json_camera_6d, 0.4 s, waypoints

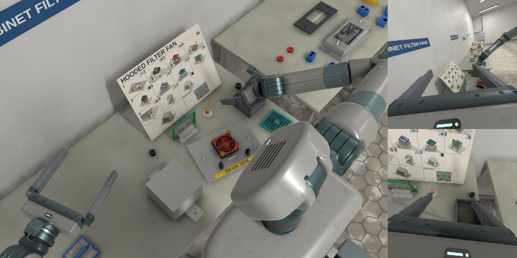R 170 -144 1441, -41 -1 91, 77 -55 34, 126. L -260 89 882, 38 -75 54, 92 38 -13, 128. Camera 1273, -1 -53 -85
{"right": {"position": [0.170, -0.144, 1.441], "rotation": [-0.499, -0.836, -0.227, 0.765, -0.548, 0.337], "gripper": 0.126}, "left": {"position": [-0.260, 0.089, 0.882], "rotation": [0.107, -0.549, -0.829, 0.917, 0.376, -0.131], "gripper": 0.128}}

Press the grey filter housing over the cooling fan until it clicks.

{"right": {"position": [0.215, -0.180, 1.455], "rotation": [-0.499, -0.800, -0.334, 0.714, -0.598, 0.365], "gripper": 0.126}, "left": {"position": [-0.260, 0.089, 0.882], "rotation": [0.107, -0.549, -0.829, 0.918, 0.375, -0.130], "gripper": 0.128}}
